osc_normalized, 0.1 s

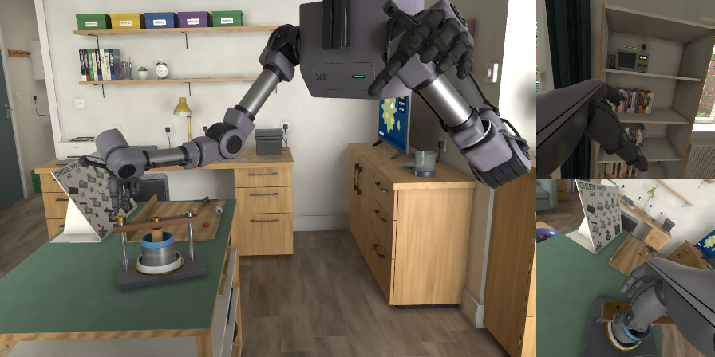R 508 -468 222, 9 -8 -99, -72 -69 -1, 35, tips 15 22 124, 23 72 125, 5 72 125, -11 40 66, -27 38 59. L 566 430 598, 79 -15 -59, -46 -78 -42, 96, tips 15 12 123, 26 -105 124, 5 -106 125, -16 -106 122, -40 -102 103. Base. Camera 1095 722 607, -69 -68 -24, -70 71 -2

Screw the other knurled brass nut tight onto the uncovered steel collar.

[-0.082, -0.042, 0.003, -0.061, -0.080, 0.002, 0.27, 0.000, 0.000, 0.000, 0.000, 0.000, 0.000, 0.000, 0.000, 0.000, 0.000, 0.000, 0.000, 0.000, 0.000, 0.000, 0.000, 0.000, 0.000, 0.000, 0.000, 0.000, -1.00, 0.000, 0.000, 0.000, 0.000, 0.000, 0.000, 0.000, 0.000, 0.000, 0.000, 0.000, 0.000, 0.000, 0.000, 0.000, 0.000, 0.000, 0.000]
